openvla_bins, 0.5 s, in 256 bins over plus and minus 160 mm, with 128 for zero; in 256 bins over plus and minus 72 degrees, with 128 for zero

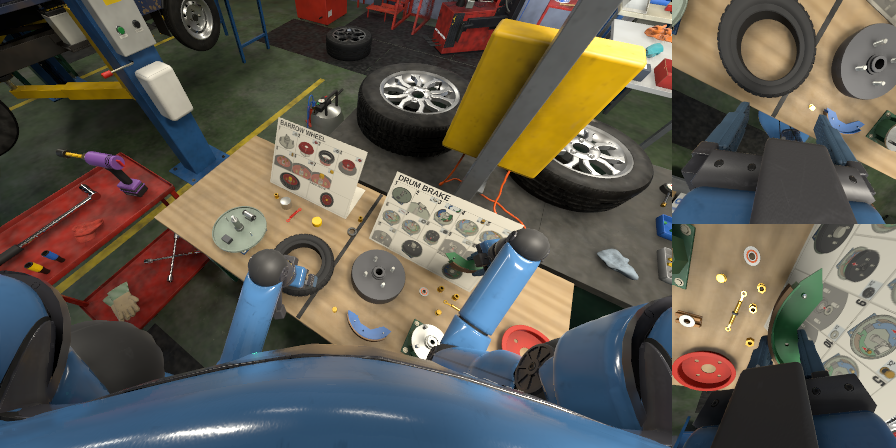R 431 129 748, 2 37 93, -13 -92 37, 38. L -113 156 696, 10 31 95, 97 17 -16, 94. Base. Camera 892, 0 -53 -85

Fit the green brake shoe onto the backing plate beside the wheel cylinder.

69 124 140 124 127 113 1 128 128 128 128 128 128 255 128 128 128
